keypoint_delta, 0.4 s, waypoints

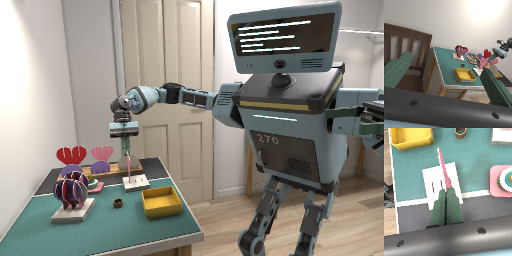R -260 276 888, 19 84 -50, -93 0 -37, 1. L 330 88 497, -100 7 -2, -3 -10 99, 110. Base. Camera 1205, 0 20 98, 100 1 0

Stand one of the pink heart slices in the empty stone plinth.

R499507499496500498504500501 L500500500 B500500500
